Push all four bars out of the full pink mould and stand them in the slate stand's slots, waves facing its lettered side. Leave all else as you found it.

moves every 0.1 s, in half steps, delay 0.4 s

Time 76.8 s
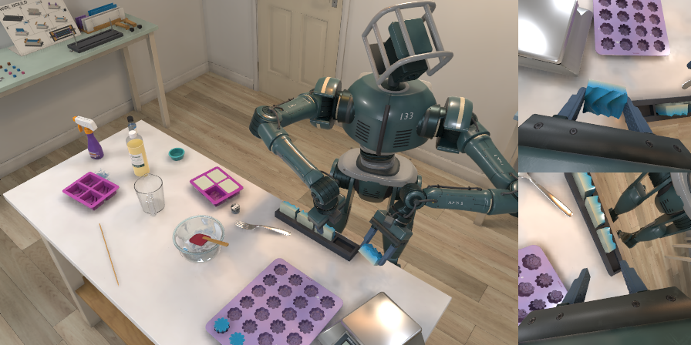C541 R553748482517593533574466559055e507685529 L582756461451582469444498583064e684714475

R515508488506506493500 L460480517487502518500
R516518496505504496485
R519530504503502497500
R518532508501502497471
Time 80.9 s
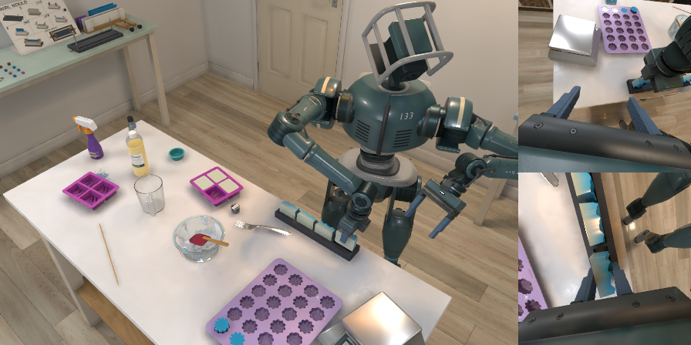C541 R570770487487598511564500576028e521685520 L616733467444576467449500586085e720706496

hold
hold
R502500499
hold
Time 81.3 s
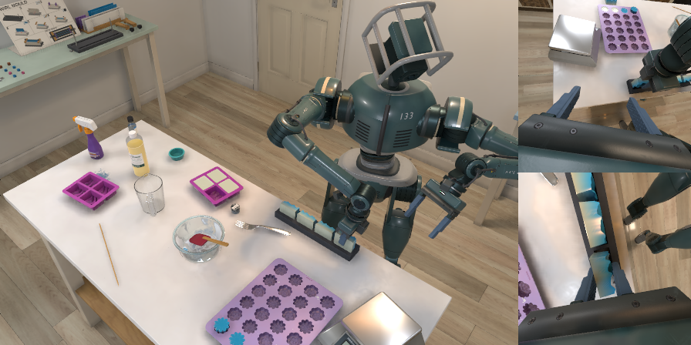C541 R569772488487598511565500576028e521686520 L616733467444576467449500586085e720706496

hold
R502506499
R502512499
hold
R501504497498500501510
R501502497498500501509
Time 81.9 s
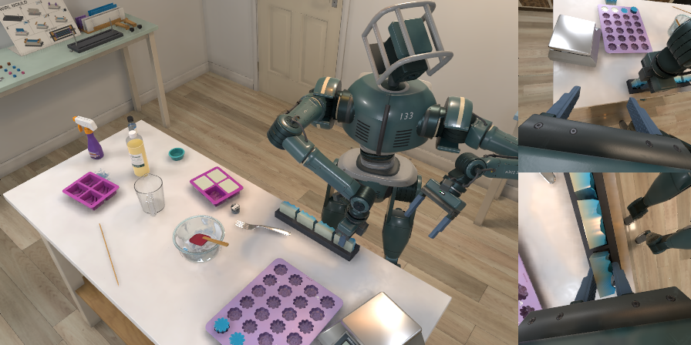C541 R569774488487598512565500576028e521687519 L616733467444576467449500586085e720706496

hold
hold
R500494500500500500512 L500500500
R501472502
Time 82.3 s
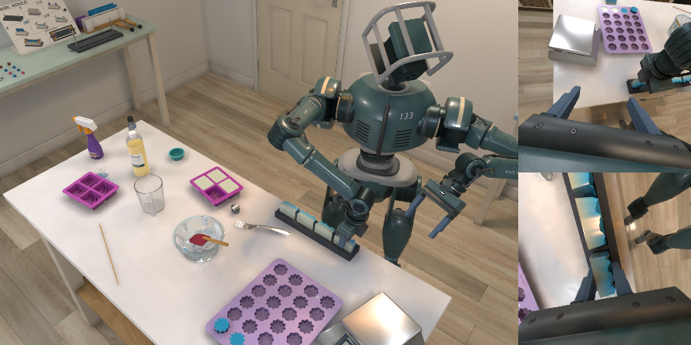C541 R569776488487598511565500576031e521688519 L616733467444576467449500586085e720706496

R502446506500500500515
R506424515e494450517
R512414525e493444522
R515410535e494448524
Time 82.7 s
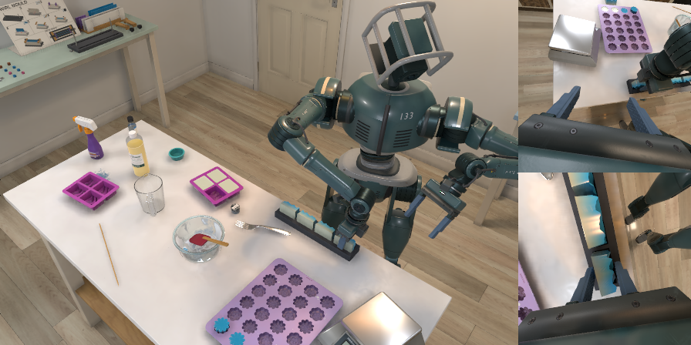C541 R569775487486598511564500576039e521688519 L616733467444576467449500586085e720706496

R517414540e495450526
R517426539e498454524
R514442531
R509466518
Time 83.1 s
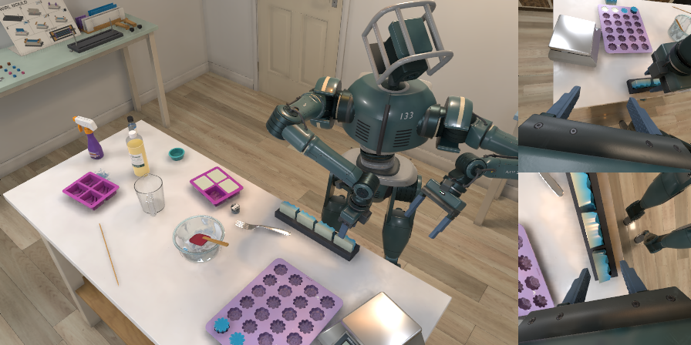C541 R571761490487599510565501576054e520678522 L616733467444576467449500586085e720706496

hold
hold
hold
hold
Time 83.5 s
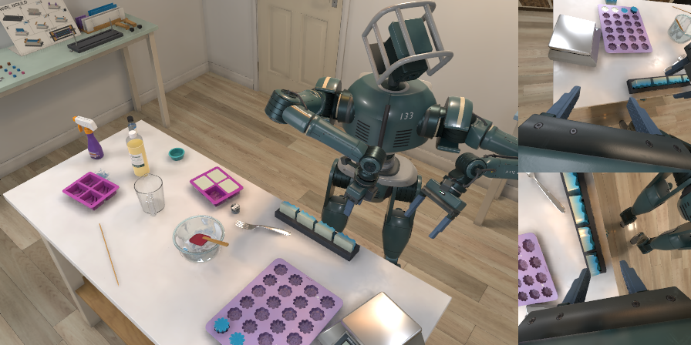C541 R574745498487599510565501576054e519669527 L616733467444576467449500586085e720706496

hold
hold
hold
hold
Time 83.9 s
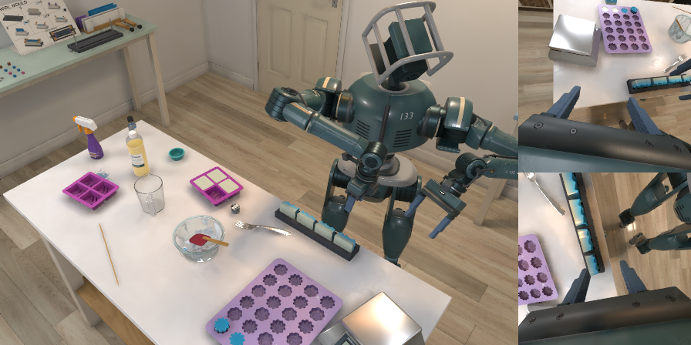C541 R574743499487599511565500576054e519668528 L616733467444576467449500586085e720706496

hold
hold
hold
hold
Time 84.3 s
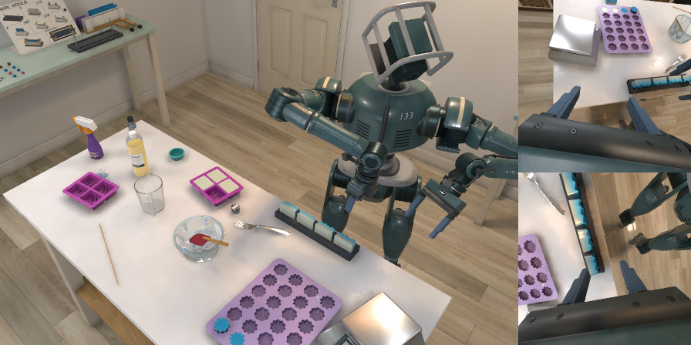C541 R574743499487599511565500576054e519668528 L616733467444576467449500586085e720706496

hold
hold
hold
hold
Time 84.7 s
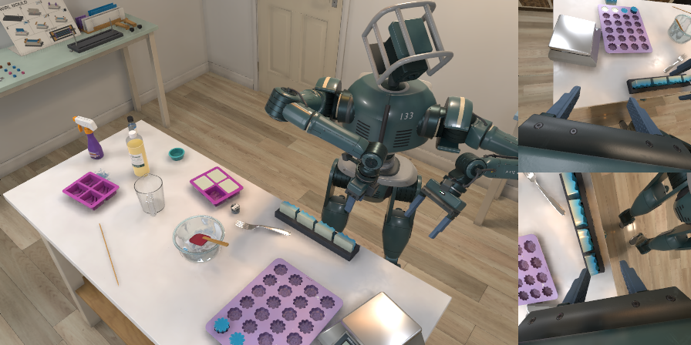C541 R574743499487599511565500576054e519668528 L616733467444576467449500586085e720706496

done
